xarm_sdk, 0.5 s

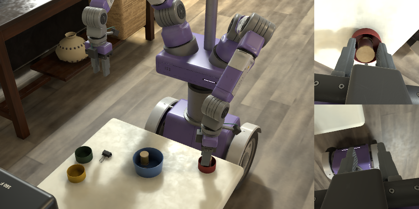R 487 -217 235, 0 0 -100, 0 -100 0, 38. L 541 264 48, 4 -9 -99, -91 -42 0, 38. Camera 1503 681 1059, -68 -43 -60, -52 85 -2
right.set_servo_cartesian([487.4, -216.6, 234.7, 180.0, 0.0, 0.0])
right.set_gripper_position(339)
left.set_servo_cartesian([540.9, 263.7, 48.2, 180.0, -5.7, -65.0])
left.set_gripper_position(346)

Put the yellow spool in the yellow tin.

right.set_servo_cartesian([523.6, -142.9, 206.0, 180.0, -9.8, 13.7])
left.set_servo_cartesian([533.9, 264.9, 126.8, 180.0, -4.7, -55.5])
